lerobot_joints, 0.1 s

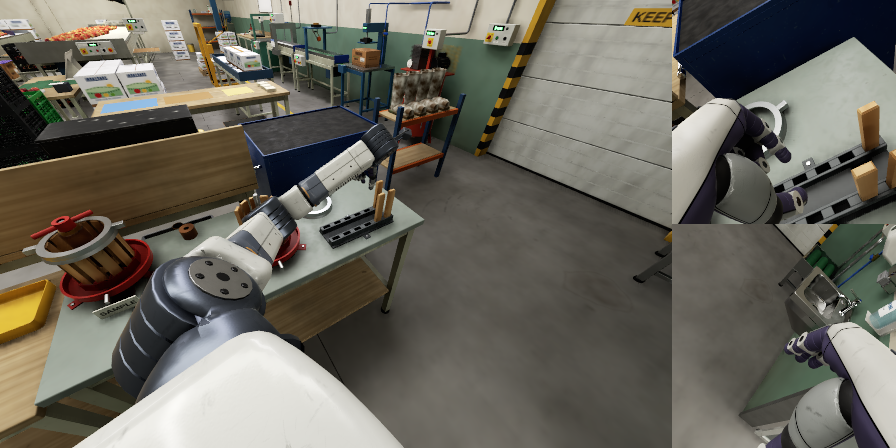R joints 112 67 -60 90 -96 106 -159, 491 -426 548, 0 0 -100, 100 0 0, 96, tips 15 -12 123, 21 106 124, 4 106 125, -13 107 122, -28 104 102. L joints 46 48 -23 87 18 -102 87, 615 505 222, 23 -4 -97, -17 -99 0, 15, tips 15 -26 124, 15 -68 126, 6 -43 74, -10 -40 66, -22 -39 59. Torso joints 731. Head 50 43. Camera 104 63 649, 48 56 -68, 76 -65 0
{"right_j1.pos": 112.2, "right_j2.pos": 67.2, "right_j3.pos": -60.1, "right_j4.pos": 90.4, "right_j5.pos": -95.9, "right_j6.pos": 106.1, "right_j7.pos": -159.2, "right_grip.pos": 100, "right_thumb_x.pos": 14.9, "right_thumb_y.pos": -12.0, "right_thumb_z.pos": 123.1, "right_index_x.pos": 21.1, "right_index_y.pos": 105.6, "right_index_z.pos": 124.2, "right_middle_x.pos": 3.9, "right_middle_y.pos": 106.3, "right_middle_z.pos": 125.3, "right_ring_x.pos": -12.5, "right_ring_y.pos": 106.7, "right_ring_z.pos": 121.6, "right_little_x.pos": -28.1, "right_little_y.pos": 104.4, "right_little_z.pos": 102.2, "left_j1.pos": 45.7, "left_j2.pos": 47.9, "left_j3.pos": -23.4, "left_j4.pos": 87.3, "left_j5.pos": 18.2, "left_j6.pos": -102.5, "left_j7.pos": 86.5, "left_grip.pos": 15, "left_thumb_x.pos": 15.3, "left_thumb_y.pos": -25.8, "left_thumb_z.pos": 124.4, "left_index_x.pos": 15.4, "left_index_y.pos": -67.7, "left_index_z.pos": 125.7, "left_middle_x.pos": 5.8, "left_middle_y.pos": -43.3, "left_middle_z.pos": 73.8, "left_ring_x.pos": -9.7, "left_ring_y.pos": -40.4, "left_ring_z.pos": 65.8, "left_little_x.pos": -21.6, "left_little_y.pos": -38.9, "left_little_z.pos": 59.5, "t1.pos": 731.4, "pan.pos": 49.6, "tilt.pos": 42.5}

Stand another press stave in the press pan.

{"right_j1.pos": 112.2, "right_j2.pos": 67.2, "right_j3.pos": -60.1, "right_j4.pos": 90.4, "right_j5.pos": -95.8, "right_j6.pos": 106.1, "right_j7.pos": -159.2, "right_grip.pos": 100, "right_thumb_x.pos": 14.9, "right_thumb_y.pos": -12.0, "right_thumb_z.pos": 123.1, "right_index_x.pos": 21.1, "right_index_y.pos": 105.6, "right_index_z.pos": 124.3, "right_middle_x.pos": 3.9, "right_middle_y.pos": 106.3, "right_middle_z.pos": 125.3, "right_ring_x.pos": -12.6, "right_ring_y.pos": 106.7, "right_ring_z.pos": 121.6, "right_little_x.pos": -28.1, "right_little_y.pos": 104.3, "right_little_z.pos": 102.2, "left_j1.pos": 51.2, "left_j2.pos": 41.3, "left_j3.pos": -27.0, "left_j4.pos": 76.4, "left_j5.pos": 13.8, "left_j6.pos": -97.5, "left_j7.pos": 85.9, "left_grip.pos": 15, "left_thumb_x.pos": 15.8, "left_thumb_y.pos": -25.9, "left_thumb_z.pos": 124.4, "left_index_x.pos": 15.5, "left_index_y.pos": -67.9, "left_index_z.pos": 125.7, "left_middle_x.pos": 5.7, "left_middle_y.pos": -43.4, "left_middle_z.pos": 73.9, "left_ring_x.pos": -9.8, "left_ring_y.pos": -40.4, "left_ring_z.pos": 65.9, "left_little_x.pos": -21.0, "left_little_y.pos": -39.0, "left_little_z.pos": 59.0, "t1.pos": 731.4, "pan.pos": 49.5, "tilt.pos": 42.5}
